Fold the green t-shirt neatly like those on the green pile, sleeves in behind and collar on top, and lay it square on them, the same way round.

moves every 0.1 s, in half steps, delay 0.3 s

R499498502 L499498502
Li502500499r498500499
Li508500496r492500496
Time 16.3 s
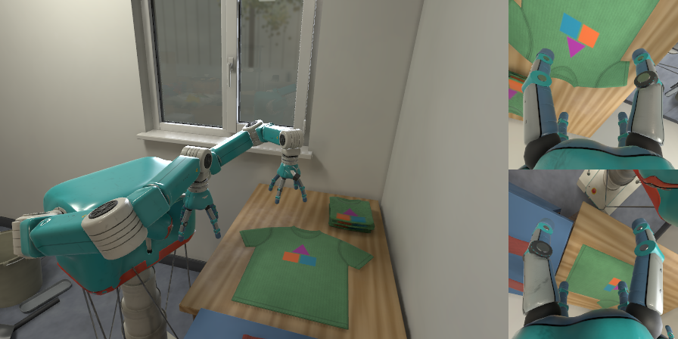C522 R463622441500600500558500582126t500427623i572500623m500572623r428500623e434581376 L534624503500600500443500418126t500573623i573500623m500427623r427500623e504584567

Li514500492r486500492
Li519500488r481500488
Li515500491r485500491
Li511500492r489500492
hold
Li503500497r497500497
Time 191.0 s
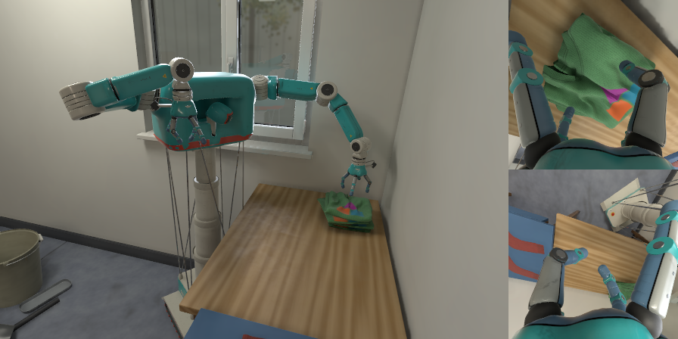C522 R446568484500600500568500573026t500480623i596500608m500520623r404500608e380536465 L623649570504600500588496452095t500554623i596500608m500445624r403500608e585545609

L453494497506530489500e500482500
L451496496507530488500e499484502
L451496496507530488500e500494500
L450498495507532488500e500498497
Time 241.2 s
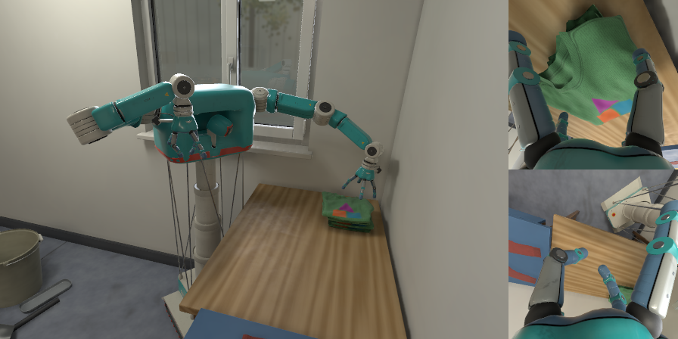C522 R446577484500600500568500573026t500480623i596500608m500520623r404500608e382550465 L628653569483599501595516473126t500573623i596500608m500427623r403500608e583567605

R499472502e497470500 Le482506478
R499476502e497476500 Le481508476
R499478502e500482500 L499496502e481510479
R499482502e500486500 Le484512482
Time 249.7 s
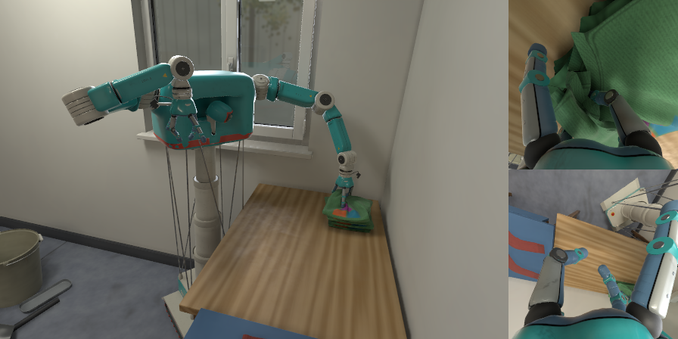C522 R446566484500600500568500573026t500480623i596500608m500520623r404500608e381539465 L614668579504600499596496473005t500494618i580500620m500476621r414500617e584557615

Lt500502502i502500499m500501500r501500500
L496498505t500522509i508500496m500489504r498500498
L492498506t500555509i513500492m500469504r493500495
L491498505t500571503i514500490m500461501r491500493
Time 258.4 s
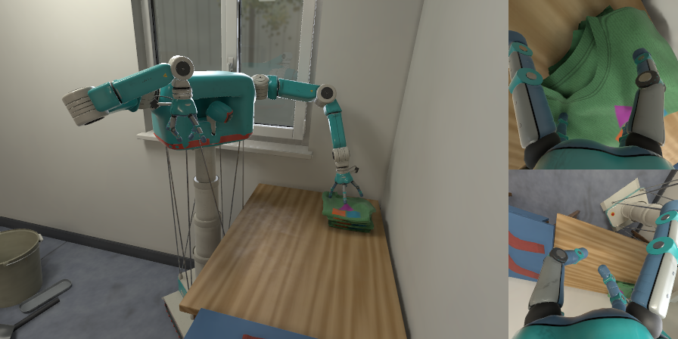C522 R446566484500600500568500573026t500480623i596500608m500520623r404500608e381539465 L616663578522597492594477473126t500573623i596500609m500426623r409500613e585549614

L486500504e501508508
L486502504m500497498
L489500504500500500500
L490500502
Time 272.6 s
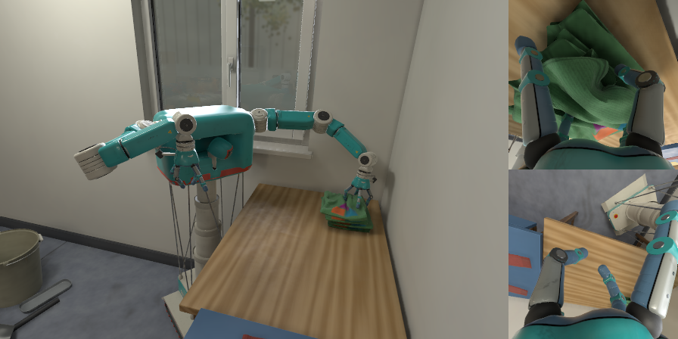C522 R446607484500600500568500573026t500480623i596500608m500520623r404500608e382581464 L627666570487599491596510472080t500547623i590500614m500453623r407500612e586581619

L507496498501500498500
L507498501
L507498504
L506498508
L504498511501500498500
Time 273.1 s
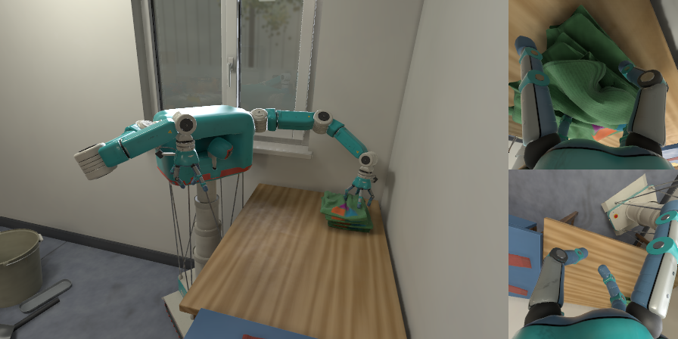C522 R446607484500600500568500573026t500480623i596500608m500520623r404500608e382581464 L629666570488599492596509472094t500554623i590500614m500446623r407500612e586581618

L501496514
L503496515
L503496515
L503498513
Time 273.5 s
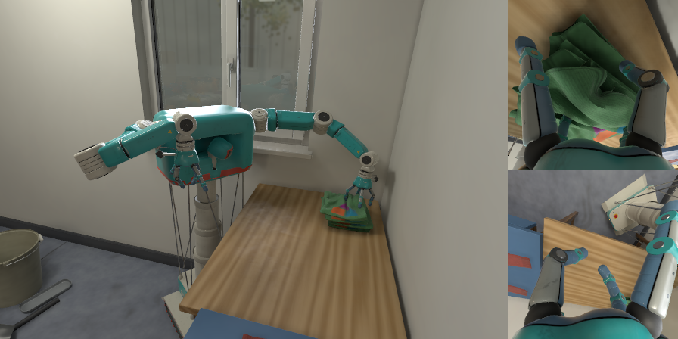C522 R446607484500600501568500573026t500480623i596500608m500520623r404500608e382581464 L630666571489599492596509472096t500555623i590500614m500445623r407500612e586581618

L501500508
L501502506501500498500
L501504506
L499504504498500499500
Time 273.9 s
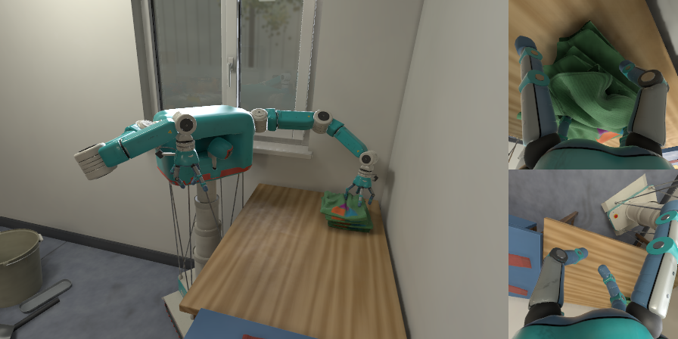C522 R446607484500600500568500573026t500480623i596500608m500520623r404500608e382581464 L631666574489599492596509472096t500555623i590500614m500445623r407500612e586581620

L499502504
hold
hold
hold
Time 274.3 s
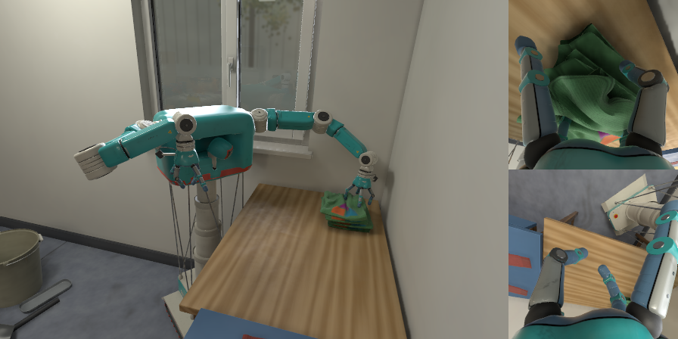C522 R446607484500600501568500573026t500480623i596500608m500520623r404500608e382581464 L631667575490599492596508472096t500555623i590500614m500445623r407500612e586581620

Lt500498500i506500495
L496496499t500488500m500509500
L491496498t500487500m500512500
L490496497m500512500
L490496500503500500500m500512500
L492496501t500498500m500512500
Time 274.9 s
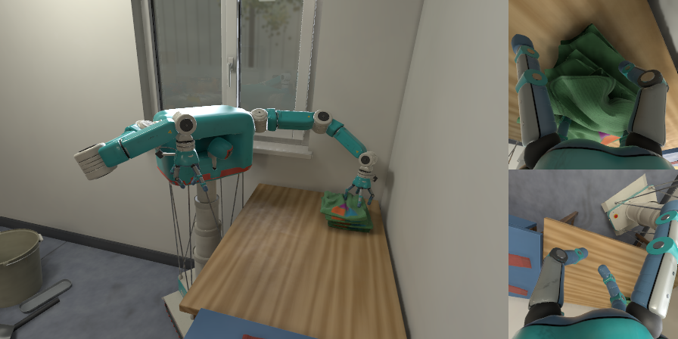C522 R446607484500600500568500573026t500480623i596500608m500520623r404500608e382581464 L631667575490599492596508472091t500551623i593500611m500447623r407500612e586581621

L492496501t500494500m500512500
L492496504t500488500m500512500
L492498504500500503500t500488500m500513500
L492498504t500487500m500513500
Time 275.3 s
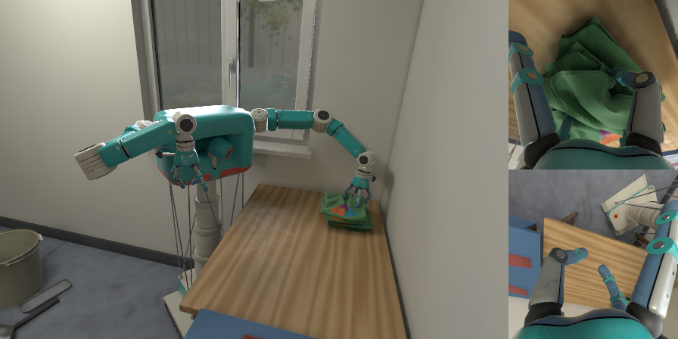C522 R446607484500600501568500573026t500480623i596500608m500520623r404500608e382581464 L629667574490599493596508473067t500542623i596500609m500461623r407500612e586580621

L490498502t500487500m500512500
L492496504t500491499m500507499
L492496504502502501500t500494499m500505499
L492498504t500495498m500509497
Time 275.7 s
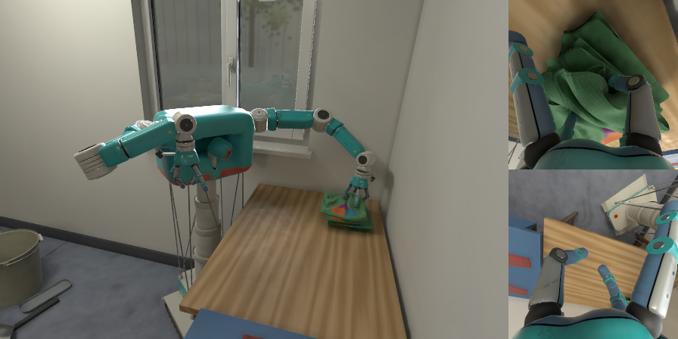C522 R446607484500600501568500573026t500480623i596500608m500520623r404500608e382581464 L627667575488599494596509473038t500527624i596500609m500476624r407500612e586579622

L490498502t500488495i498500502m500519491r499500499
L492496504t500484492i495500505m500524486r502500501
L492496504503500500500t500489495i493500506m500517491r504500503
L492498504t500495498i494500505m500506497r504500503
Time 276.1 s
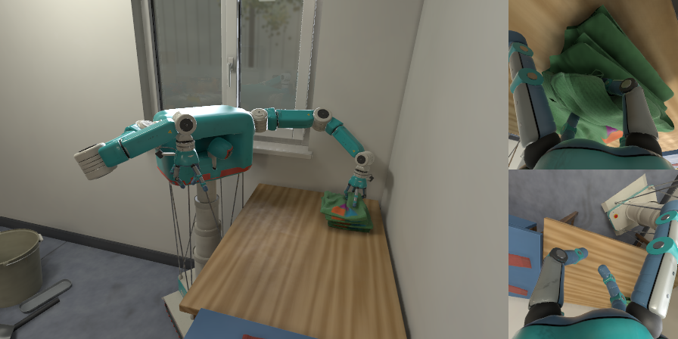C522 R446607484500600501568500573026t500480623i596500608m500520623r404500608e382581464 L625667575488599494595510472024t500520623i596500609m500482623r407500612e586579623

L490498502t500498499i495500504m500502500r503500502
L492498504t500499500i495500503m500500501
L492498504502500501500t500500501i498500502m500498502r499500499
L491498505t500501501i501500499m500498502r496500497
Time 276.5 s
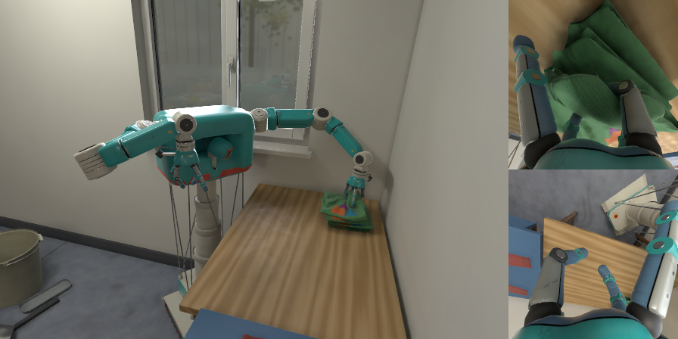C522 R446607484500600501568500573026t500480623i596500608m500520623r404500608e382581464 L623667576488599496595511472007t500513620i590500614m500493618r413500616e586578624

L490496502i500500499m500498502r494500495
Li502500499r492500494
L497498503502500501500i502500498m500499501r492500494
L499498502i504500497m500499500r492500494
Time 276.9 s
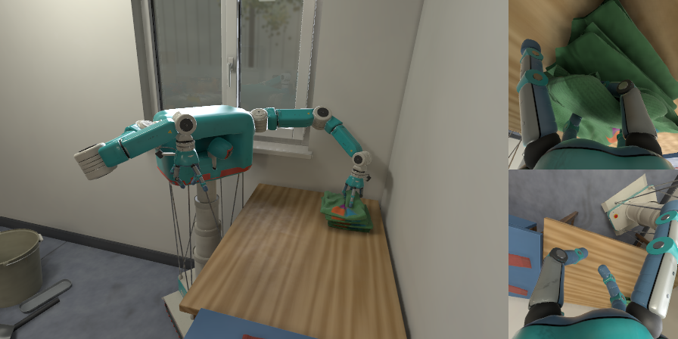C522 R446607484500600501568500573026t500480623i596500608m500520623r404500608e382581464 L622667576487599497595511472011t500515622i587500616m500490621r417500619e586577625

Li504500496m500499500
Lt500501501i506500495r494500495
hold
Li503500497m500499501r497500497
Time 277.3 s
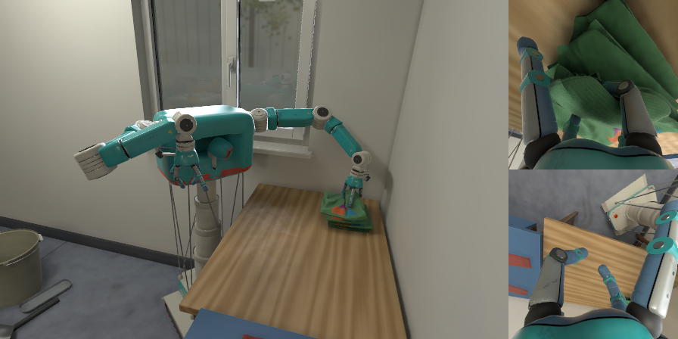C522 R446607484500600500568500573026t500480623i596500608m500520623r404500608e382581464 L621667577487599497595512472013t500515622i588500615m500488622r412500615e586577625

L508496499t500509502i502500498m500489503r497500497
L517494496t500526502i502500498m500471503
L524492493t500533501i504500497m500463501r494500495
L525492495t500527499m500467498
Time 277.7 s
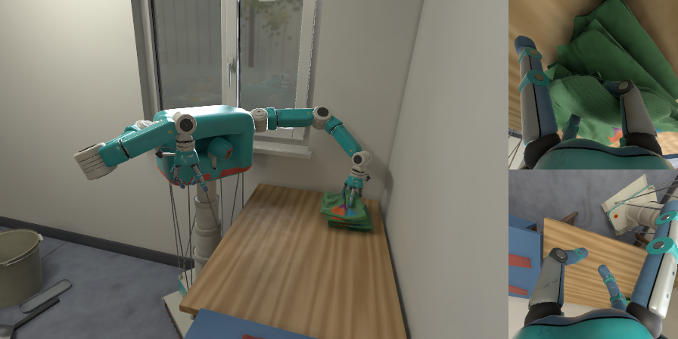C522 R446607484500600500568500573026t500480623i596500608m500520623r404500608e382581464 L621667576487599497595512472015t500516623i591500613m500488622r408500612e586577625

L525494495t500517498i505500496
L522496495r498500498
L518496494i503500497
L514494496i503500497
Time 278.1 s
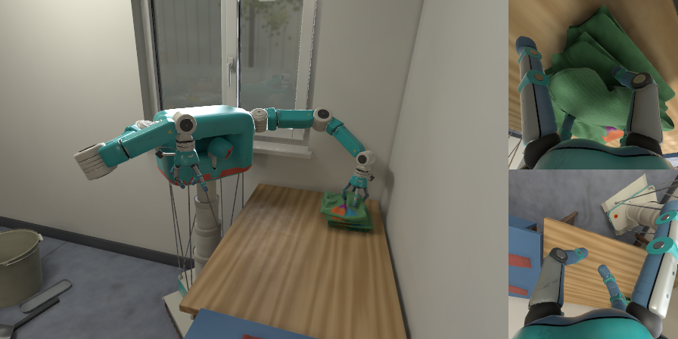C522 R446607484500600500568500573026t500480623i596500608m500520623r404500608e382581464 L627666575486599497595512472084t500549624i592500613m500452624r404500609e586580620

L510494498
L507496501r498500498
L504496501
hold
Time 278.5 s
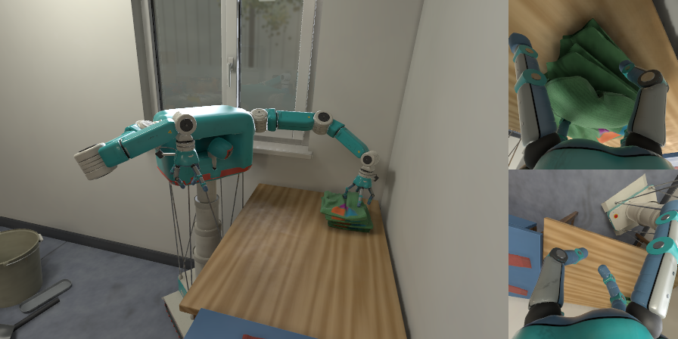C522 R446607484500600500568500573026t500480623i596500608m500520623r404500608e382581464 L630666574486599497595512472095t500555623i593500611m500446623r405500610e586582617

hold
hold
hold
hold
L497490503498500499500
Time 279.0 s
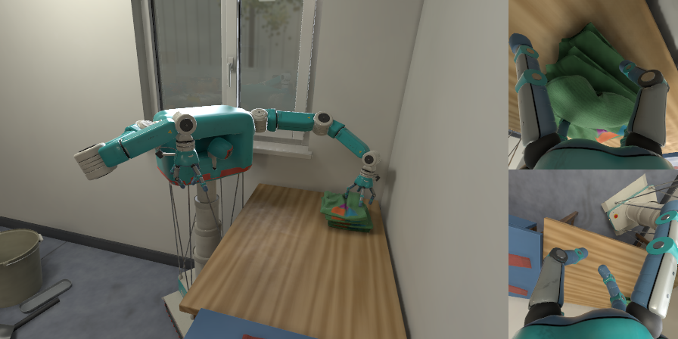C522 R446607484500600500568500573026t500480623i596500608m500520623r404500608e382581464 L631665574487599497595512472096t500555623i593500611m500445623r405500610e586582616

L495484503
L495480503498500496500
L496480502
L497480500500498497500
L498480499498498496500
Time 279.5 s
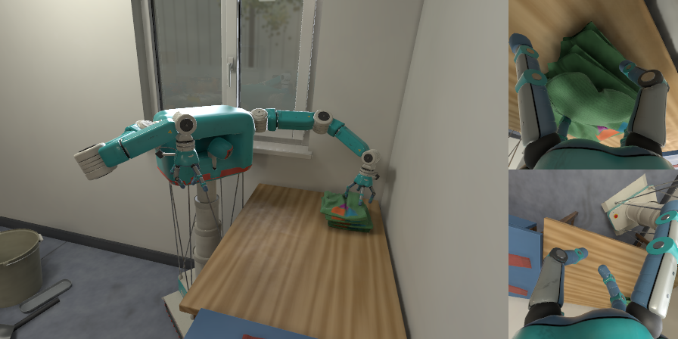C522 R446607484500600501568500573026t500480623i596500608m500520623r404500608e382581464 L631663574488599497595511472096t500555623i593500611m500445623r405500610e586581618

L501478498499500494500
L501476498
L502476494501500496500
L505480494499500494500
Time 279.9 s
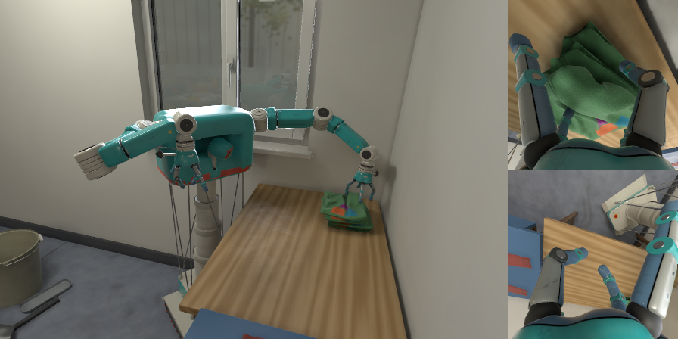C522 R446607484500600501568500573026t500480623i596500608m500520623r404500608e382581464 L631659574491599496596508473096t500555623i593500611m500445623r405500610e586577621

L507488495499500494500
L508492494499500494500
L509496492498500493500
L512498492496500492500
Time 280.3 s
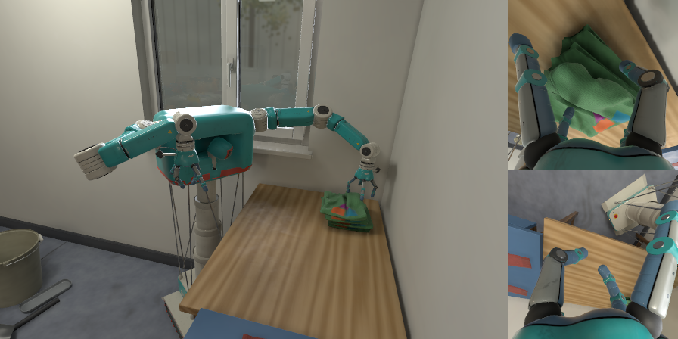C522 R446607484500600501568500573026t500480623i596500608m500520623r404500608e382581464 L632655572495600496596504473096t500555623i593500611m500445623r405500610e586575621

L512500492498500493500
L512500492498500493500
L511502493498500493500
L509506495498500493500
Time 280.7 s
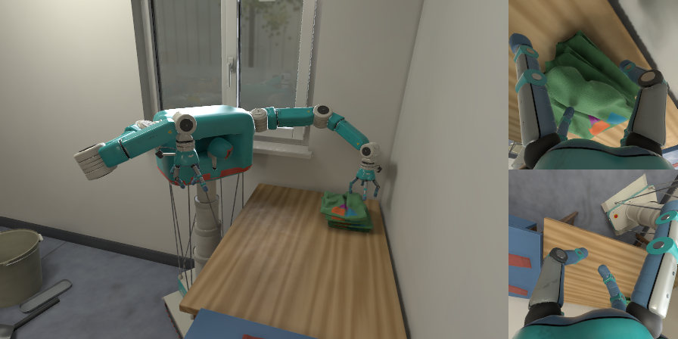C522 R446607484500600500568500573026t500480623i596500608m500520623r404500608e382581464 L635655570500600494596498473096t500555623i593500611m500445623r405500610e586575620

L510508498499500494500
L511510499499500494500
L511510499498500496500
L510510498498500496500
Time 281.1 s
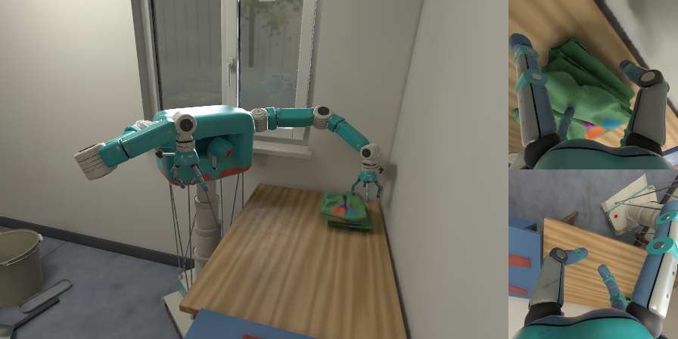C522 R446607484500600500568500573026t500480623i596500608m500520623r404500608e382581464 L637657569505600493596494473096t500555623i593500611m500445623r405500610e586575619

L510512498498500496500
L511512499498500496500
L513512497498500496500
L510510498
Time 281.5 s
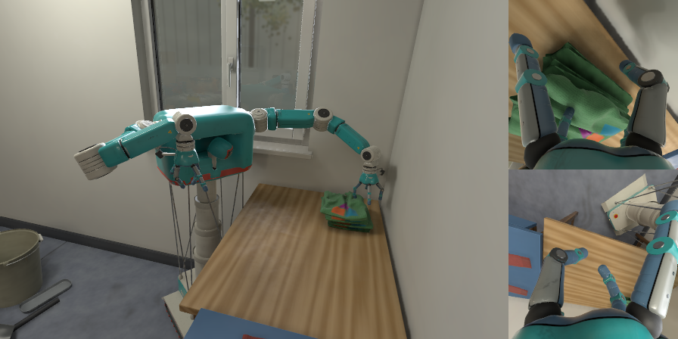C522 R446607484500600500568500573026t500480623i596500608m500520623r404500608e382581464 L640660568508599493596490473096t500555623i593500611m500445623r405500610e586577618

L506506499
Lm500500501
hold
hold
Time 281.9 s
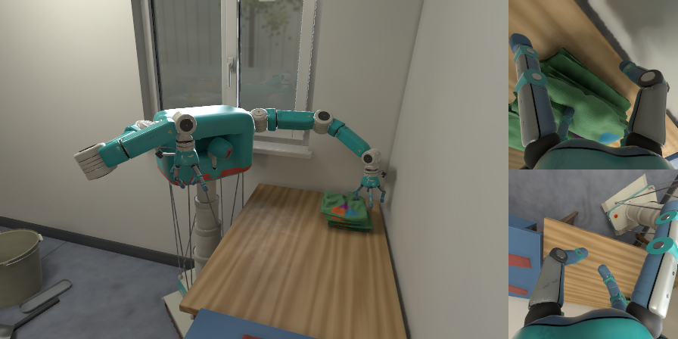C522 R446607484500600501568500573026t500480623i596500608m500520623r404500608e382581464 L642662567510599492596488473096t500555623i593500611m500445623r405500610e586580615

hold
Lm500501500
hold
L503498500500500497500
L507500501
L507500501500500497500
L507500501
L507500501500500497500
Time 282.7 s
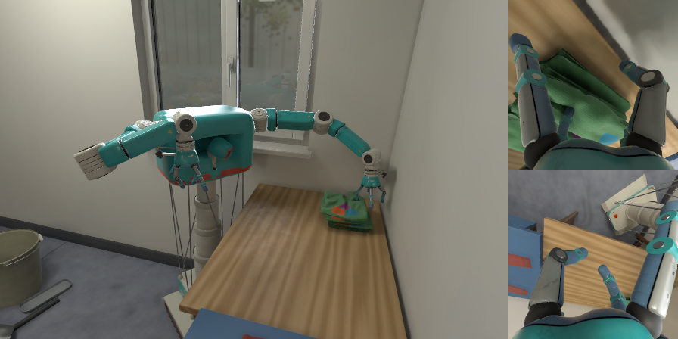C522 R446607484500600500568500573026t500480623i596500608m500520623r404500608e382581464 L643663567510599492596488473096t500555623i593500611m500445623r405500610e586581615

L509500502
L509498502498500496500m500502500
L506498502
L505498504
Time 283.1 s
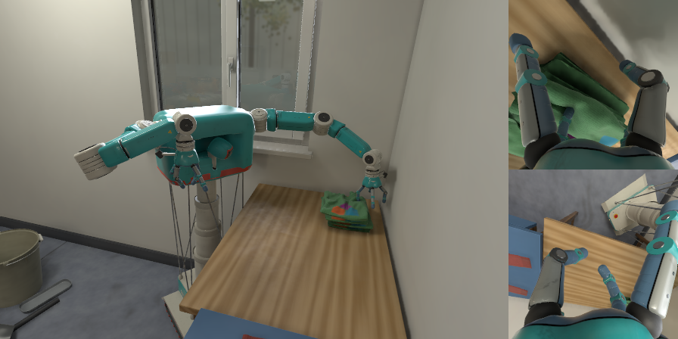C522 R446607484500600500568500573026t500480623i596500608m500520623r404500608e382581464 L644663567512599492595486473097t500555623i593500611m500444623r405500610e586582614

L503496503
L502490501m500502500
L502484501
L502480501m500502500
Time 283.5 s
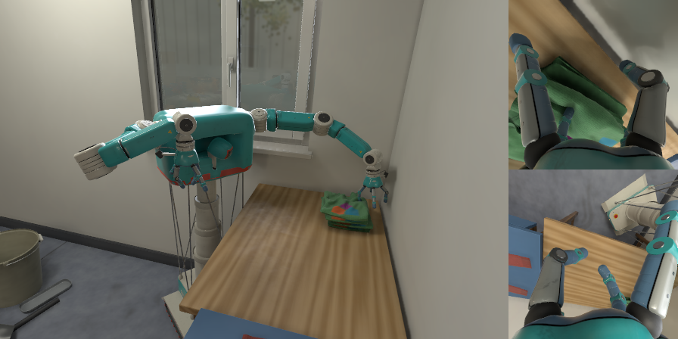C522 R446607484500600500568500573026t500480623i596500608m500520623r404500608e382581464 L646663567513599491595485473096t500555623i593500611m500445623r405500610e586582614

L500478500m500502500
L498478499m500500501
L497478500502500501500m500499500
L495476503
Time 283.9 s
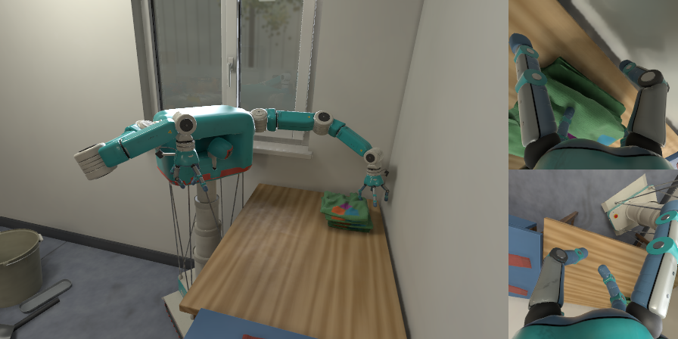C522 R446607484500600501568500573026t500480623i596500608m500520623r404500608e382581464 L646660567513599491595485473095t500555623i593500611m500446623r405500610e586581614

L493474502502500501500e500480500
L493476502503500503500
L492476501503500503500
L492478501502500504500
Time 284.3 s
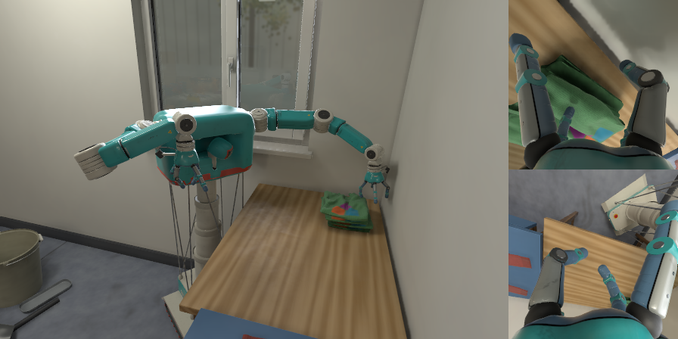C522 R446607484500600501568500573026t500480623i596500608m500520623r404500608e382581464 L646655567513599492595485473096t500555623i593500611m500446623r405500610e586577615

L489480501502502504500
L484480500503506503500
L482480500502510501500
L477482502502512501500
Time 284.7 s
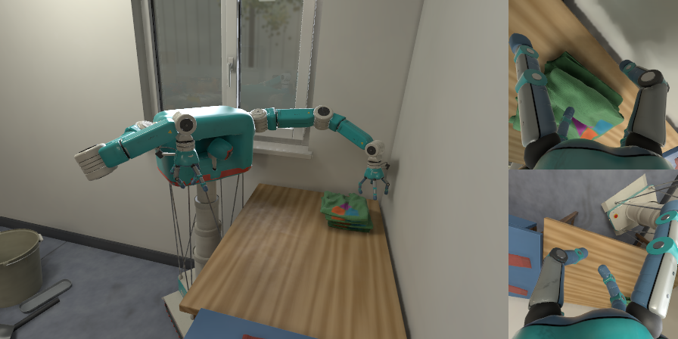C522 R446607484500600501568500573026t500480623i596500608m500520623r404500608e382581464 L644652567511599494595488473096t500555623i593500611m500445623r405500610e586575615

L476482501503514503500
L473482501503516503500
L470484499503518503500
L469484500503520503500
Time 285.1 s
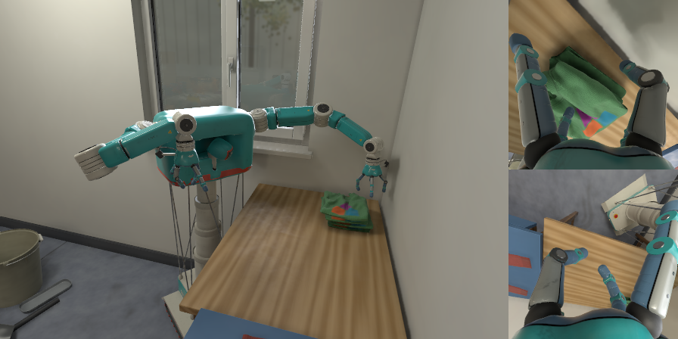C522 R446607484500600501568500573026t500480623i596500608m500520623r404500608e382581464 L640648567509599495594490466096t500555623i593500611m500445623r405500610e586571618

L469486500503520503500
L479490501502512501500
hold
hold
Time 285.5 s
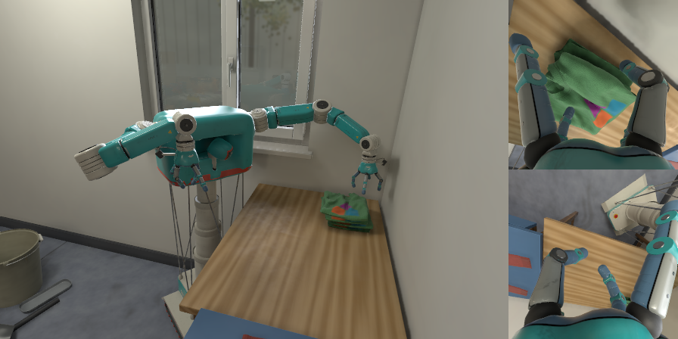C522 R446607484500600501568500573026t500480623i596500608m500520623r404500608e382581464 L634645567507600496588492453096t500555623i593500611m500445623r405500610e585568621

hold
R499496502
R499492502e497494500 L499498502e500496497
R499488502e497488500 Le501492496
R499484502e499484502 Le501490496
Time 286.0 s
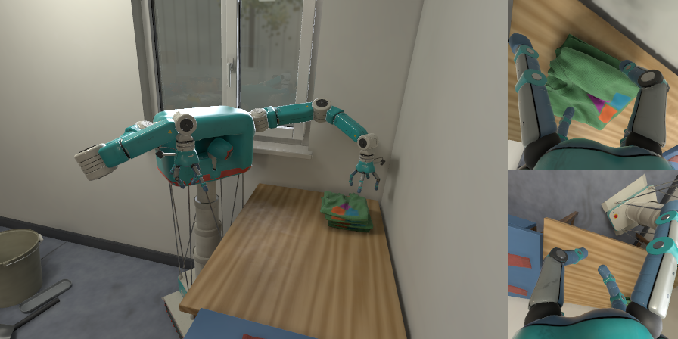C522 R446607484500600501568500573026t500480623i596500608m500520623r404500608e382581464 L632644567506600497586493449096t500555623i593500611m500445623r405500610e585567623

R499480502e499482502 L499500502e501490496
R499474502e499476502 Le502488494
R499468502e499472502 Le502484491
R500466503e500470500 Le501484493
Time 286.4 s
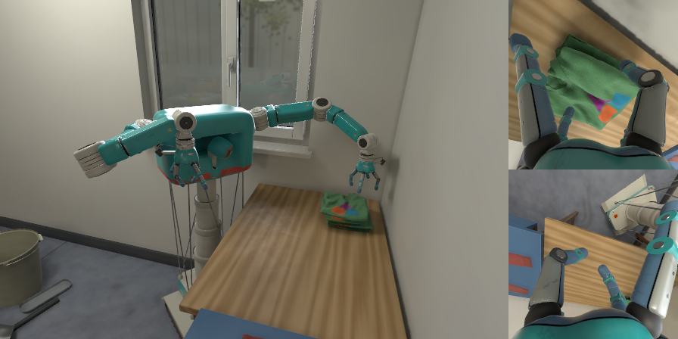C522 R446605484500600500568500573026t500480623i596500608m500520623r404500608e382579464 L632644567506600496586493449096t500555623i593500611m500445623r405500610e585566622

R499464502e500468500 Le502486494
R499460502e499462502 Le502482491
R499458502e499460502 L500498503e502480488
R499456502e500460500 Le502482488
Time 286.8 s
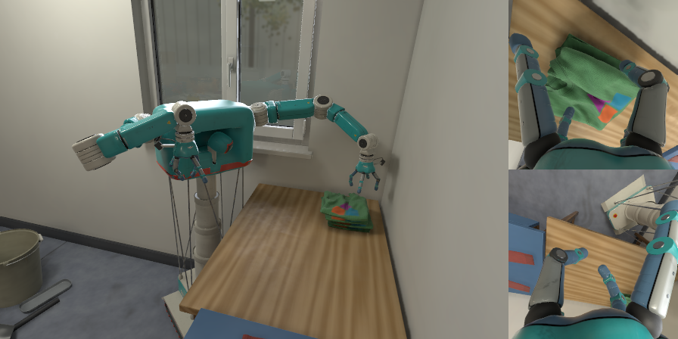C522 R446598484500600501568500573026t500480623i596500608m500520623r404500608e382570464 L632644567506600497586493449096t500555623i593500611m500445623r405500610e586562620

R499454502e500458500 Le500482490
R499454502e500460500 Le500484490
R499456502e500460500 Le500484490
R499456502e500458500 Le500482487
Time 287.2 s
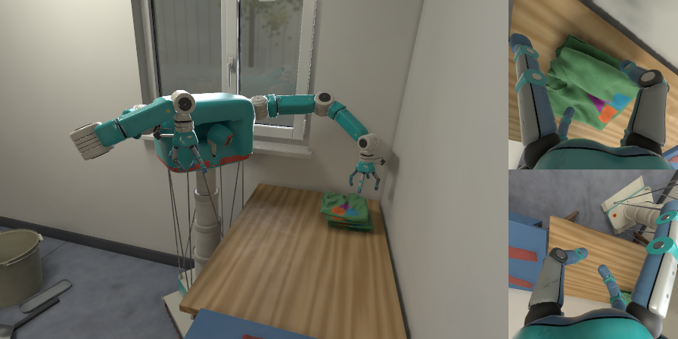C522 R446590484500600500568500573026t500480623i596500608m500520623r404500608e382564464 L632644567506600497586493449096t500555623i593500611m500445623r405500610e586558618

R499458502e498460499 Le499482486
R499460502e499462502 Le497486487
R499462502e500464500 L499496502e499488489
R499466502e500466500 Le498488490
